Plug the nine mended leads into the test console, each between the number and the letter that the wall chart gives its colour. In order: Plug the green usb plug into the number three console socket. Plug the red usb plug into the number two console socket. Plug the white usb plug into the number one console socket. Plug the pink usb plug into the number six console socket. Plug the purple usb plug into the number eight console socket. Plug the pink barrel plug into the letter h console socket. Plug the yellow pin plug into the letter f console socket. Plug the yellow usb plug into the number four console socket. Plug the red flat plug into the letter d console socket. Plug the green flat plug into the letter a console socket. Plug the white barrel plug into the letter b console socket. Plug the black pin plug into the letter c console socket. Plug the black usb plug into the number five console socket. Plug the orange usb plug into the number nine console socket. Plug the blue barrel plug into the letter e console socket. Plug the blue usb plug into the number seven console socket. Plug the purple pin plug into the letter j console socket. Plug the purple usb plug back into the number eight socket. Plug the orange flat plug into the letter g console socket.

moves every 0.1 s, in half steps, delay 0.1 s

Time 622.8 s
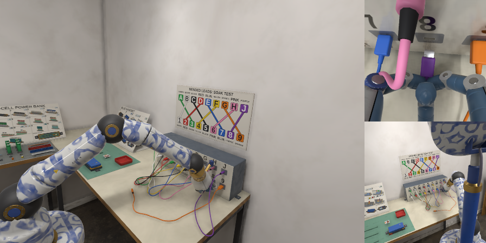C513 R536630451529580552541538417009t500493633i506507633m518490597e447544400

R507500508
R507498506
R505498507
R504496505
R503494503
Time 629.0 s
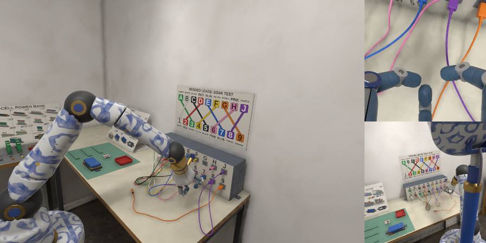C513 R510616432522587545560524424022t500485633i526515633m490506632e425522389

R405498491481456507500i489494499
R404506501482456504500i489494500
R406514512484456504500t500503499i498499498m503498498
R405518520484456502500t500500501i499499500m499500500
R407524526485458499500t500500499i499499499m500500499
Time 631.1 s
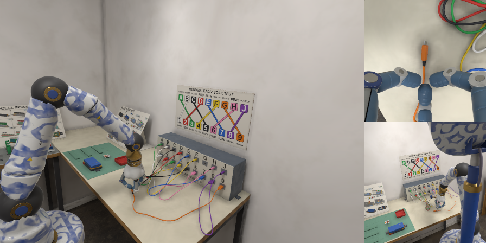C513 R453627441493598520599508493005t500485633i513507633m498501625e406515390

Rm510495487
Rm509495487
Rm508496486
Rm507496486
Rm506496487
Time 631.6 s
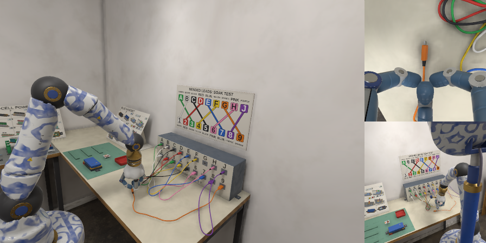C513 R453627441493598520599508493013t500485633i513507633m512493606e406515390

Rm505497491
hold
R499500503
R494506513500504500500m500500499
R488512526500506500500
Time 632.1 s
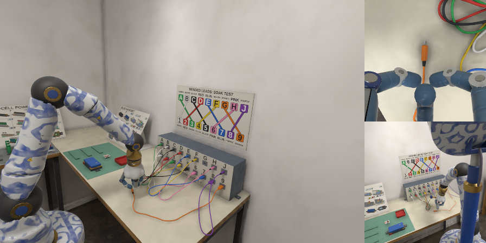C513 R453627442493598520599508493018t500485633i513507633m518490595e406515391

R486526531500508500500
R487534528502508499500
R492532518502506499500
R495522504
R495512498
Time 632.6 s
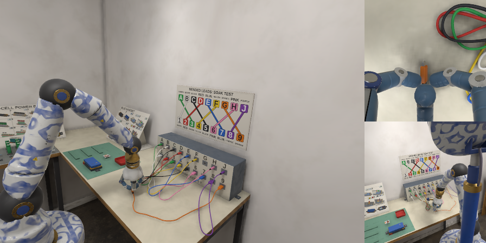C513 R450634448495598520599508486017t500485633i513507633m518490595e409517395

R490504497
R488500496
R487498494
R487500494
R487500494
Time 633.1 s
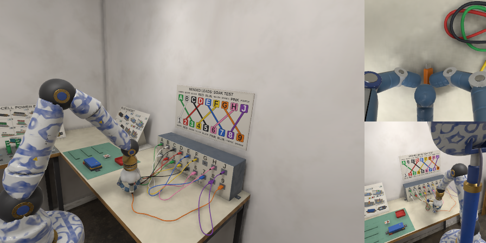C513 R447635447495598521599508487017t500485633i513507633m518490595e407516394

R488500496
R490500495
R494500496
R497498497
hold
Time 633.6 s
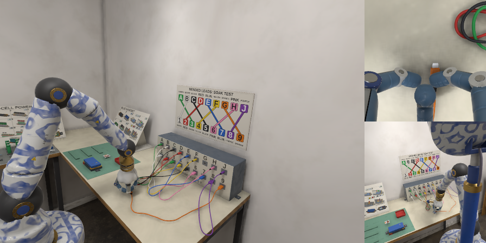C513 R445635446495598521599508487017t500485633i513507633m518490595e406516393

R499500498
hold
hold
R507494495
R513490489
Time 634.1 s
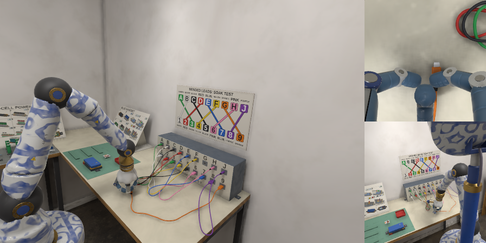C513 R445635445495598520599508487017t500485633i513507633m518490595e406516393

R523486481
R528484479
R520488486
hold
hold
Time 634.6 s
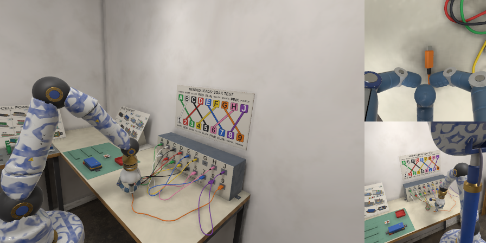C513 R450632441495598521599508487017t500485633i513507633m518490595e406515391

hold
hold
hold
hold
hold
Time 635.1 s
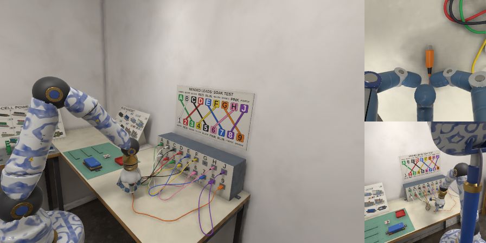C513 R450632441495598521599508487017t500485633i513507633m518490595e406515391

hold
hold
hold
hold
hold
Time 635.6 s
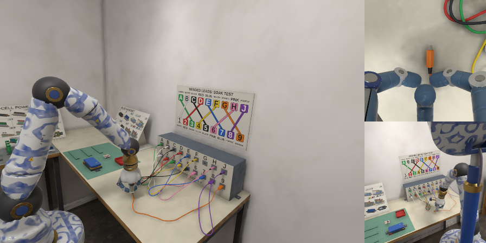C513 R450632441495598520599508487017t500485633i513507633m518490595e406515391

hold
hold
hold
hold
hold
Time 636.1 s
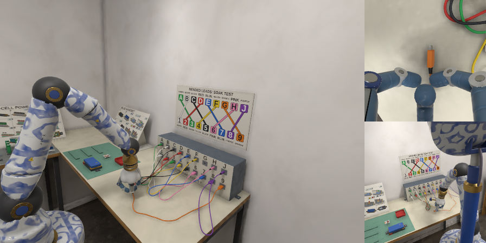C513 R450632441495598521599508487017t500485633i513507633m518490595e406515391

hold
R499500513500502500500t500502500i498499500m497502508
R495502527500504500500t500496500i503502500m471517536
R496502523500504500500t500495500i504502500m467519536
hold
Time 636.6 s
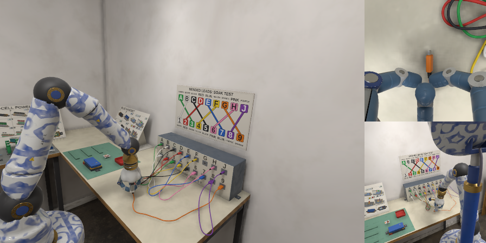C513 R449632445495598520599508485010t500484633i514508633m507496616e407516393

Rm483510509
Ri501501500m493504503
Rm507496502
Rm509495498
Rm512493490
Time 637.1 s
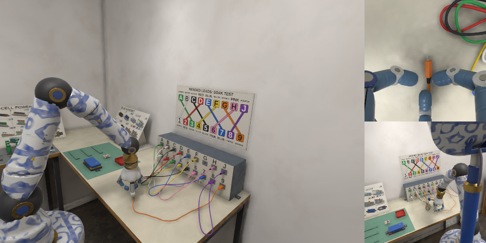C513 R449632445495598521598508484020t500481633i517510633m487507633e407516393

Rm512493489
Rm511493489
Rm510494488
Rm509495488
Rm509495487
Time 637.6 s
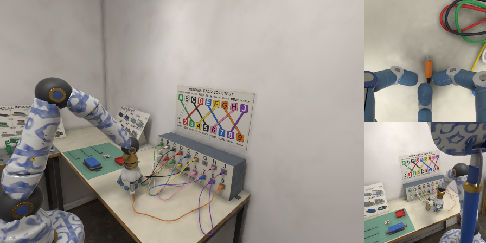C513 R449632445495598521598508484013t500481633i517510633m504497617e407516393

Rm507496487
Rm507496488
Rm506496489
Rm506497491
Rm504498494
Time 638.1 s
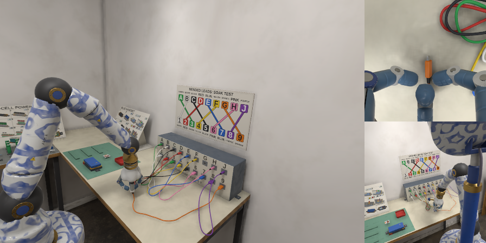C513 R449632445495598521598508484021t500481633i517510633m515491600e407516393

hold
R501506502
R501514504
R501516504
R500512500
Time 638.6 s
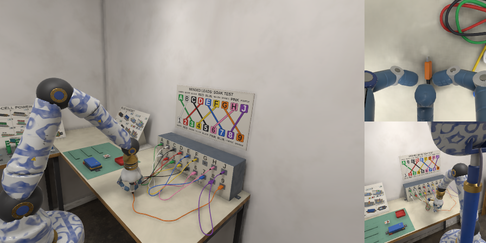C513 R449634446495598521598508484023t500481633i517510633m518490595e408517394

R495506498
R490502495
R488500496
R488500496
R487500494
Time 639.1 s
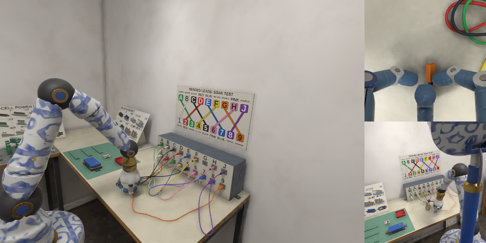C513 R447635445495598521598508484023t500481633i517510633m518490595e407516394

R487498494
R488498496
R489500498
hold
hold
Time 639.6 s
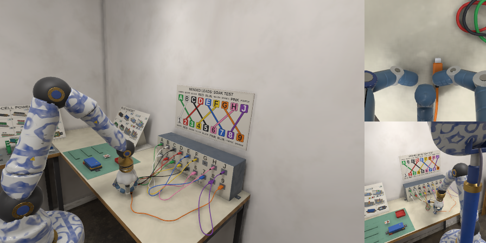C513 R444635444495598521598508484023t500481633i517510633m518490595e406515392

hold
R516502492t500507500i496497500m479512537
R531506486
R529510491t500507500i495497500
R515514499t500506500i495498500
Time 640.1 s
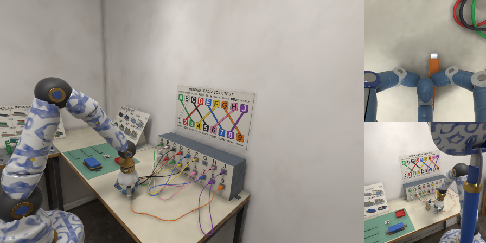C513 R448636442495598521598508484006t500486633i514507633m503498626e408516393

R503510503t500506499i498499500
R501506504t500506499i500500499m500499503
R501506504t500506499i501500499m500499503
R500506506
Rt500506499
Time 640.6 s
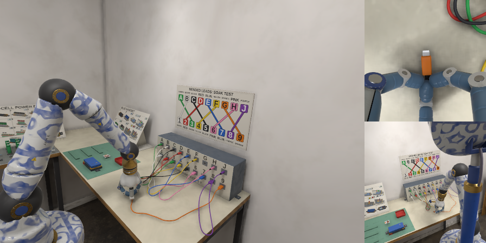C513 R449637442495598521598508484002t500490634i513508633m501501630e409517394

Rt500506499
Rt500506499
Rt500507499
Rm503495500
Rm506493493
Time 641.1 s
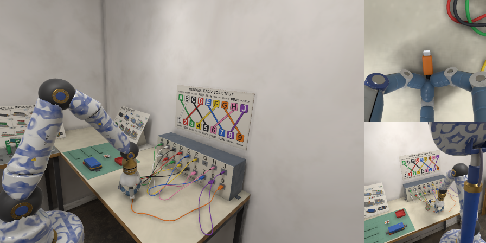C513 R449637443495598521598508484002t500492635i514509633m502503631e409517394

Rt500505498
hold
Rm505493493
Rm505493493
hold
Rt500503499m505493493
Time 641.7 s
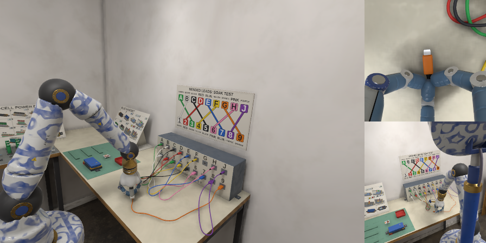C513 R449637443495598521598508484003t500492634i514508633m503503630e409517394

hold
Rm505493493
Rm505493493
Rt500504500m505493493
hold
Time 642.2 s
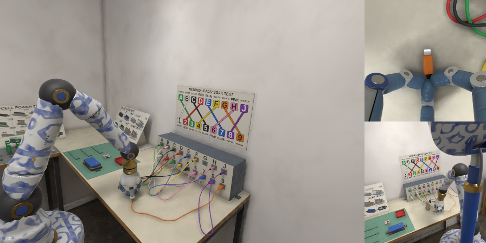C513 R449637443495598521598508484003t500492633i514508633m503502629e409517394

Rm505493493
R501504502t500503500
R501502502
hold
hold
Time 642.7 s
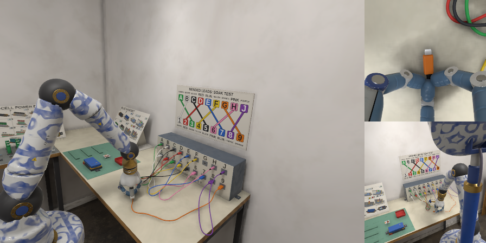C513 R449637443495598521598508484003t500492634i514508633m503502629e409517394

Rm503495500
Rm505493493
hold
Rm505493493
Rm505493493
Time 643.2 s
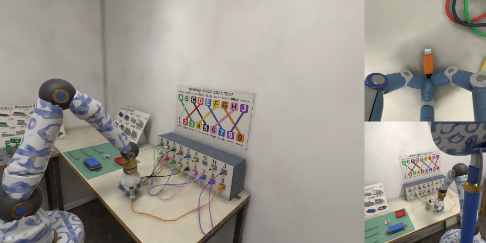C513 R449637443495598521598508484003t500492634i515508633m503502629e409517394

hold
hold
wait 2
R501502504t500507498i494497499m497498503
hold
hold
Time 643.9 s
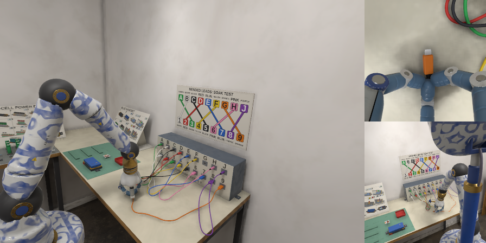C513 R449636443495598521598508484002t500492635i513509635m502503631e409517394

R501504502t500508498i494495498
Ri493495498
hold
Rt500507497i492494497
hold
Ri492493497
Ri492493496
Ri491493496
Rm504494498
Rm506493493
hold
R499508503i491493495m506493493
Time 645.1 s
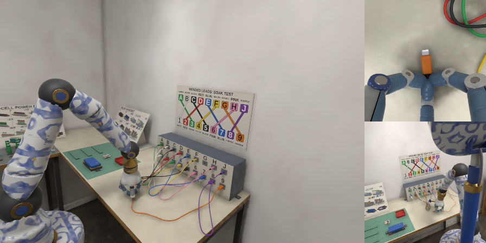C513 R449636443495598521598508484000t500493636i511508637m501503633e409517394

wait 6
Rt500501496i494495495m494500499
Rt500495496i499497495m489503499
Rt500493497i502499496m487504500
Rt500495498m487505501
R497502499m488505503
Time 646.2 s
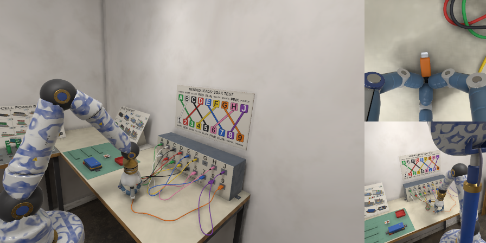C513 R449637444495598521598508484007t500487633i511508633m494504629e409517394

Rt500498500m488505505
R497502499i502499500m489505505
Rm489505506
R497504497i503498500m489505506
Rt500501500m490505506
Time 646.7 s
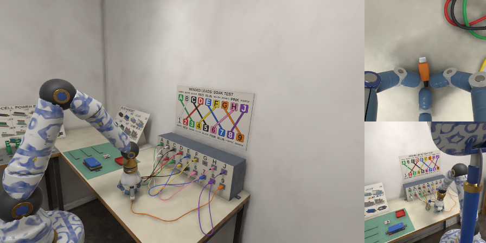C513 R449637444496598520598508484013t500484633i513507633m489507630e409517394

R497506497m490504506
Ri500499500m489504507
hold
Ri499499500m488504508
Rt500501499
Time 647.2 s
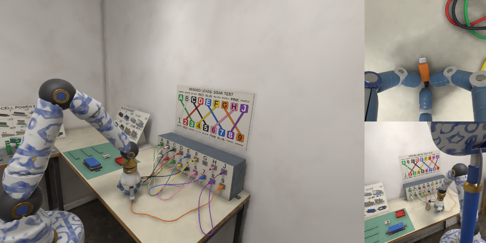C513 R449636444496598520598508484013t500485633i514507633m489507630e409517394

Rm507495501
Rm510494494
Rm511493489
Ri498499499m511492489
R498502501m510493488
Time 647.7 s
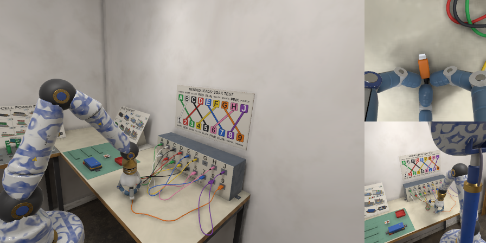C513 R449637443495598520598508484005t500485632i514507633m500500622e409517394

Rm509494487
Rm509495487
Rm508496486
hold
hold
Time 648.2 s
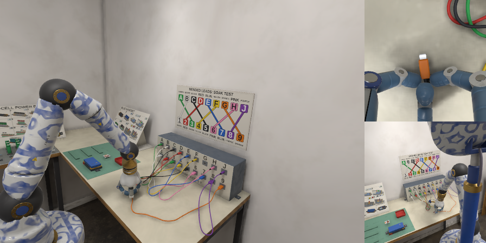C513 R449637443495598521598508484014t500486632i514507633m512493604e409517394

Rt500502499i497499498m494504516
R500502500t500506497i492496495m484509529
R499502503t500509494i487493490m488507524
Rt500510494i486491490m495502509
R499502503t500511494i486490490m503498498
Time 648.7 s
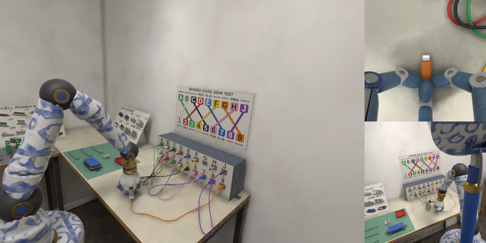C513 R448637444495598521598508484005t500487632i511510632m503499626e409517394

R499502503
hold
Rt500511493
hold
hold
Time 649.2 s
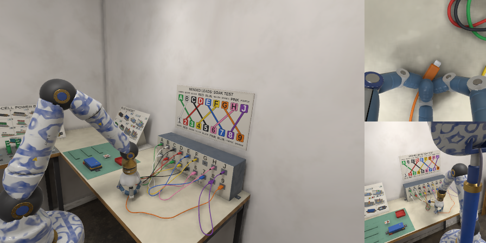C513 R448637444495598521598508484004t500488632i506511631m505498624e409517394

Ri492487492m504497499
Rm506496492
hold
Rm505496492
Ri495487493m505497491
Ri499488496m505497492
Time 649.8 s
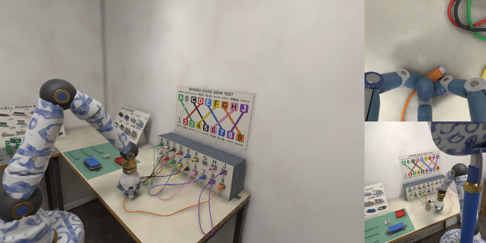C513 R448637444495598521598508484008t500488632i501510628m511493615e409517394

Ri500489497m505498492
Rm505498491
hold
hold
R507490497
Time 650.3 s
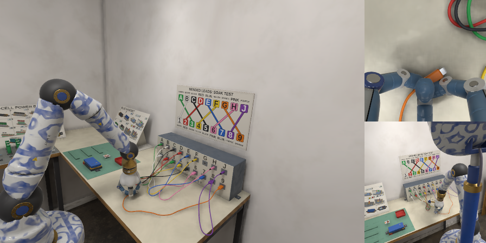C513 R448637444495598521598508484012t500489632i500510627m517490604e409517394

R515478494
R530476483500502500500
R542478469500504500500m500500495
R554482461500504500500
R557486459498504501500
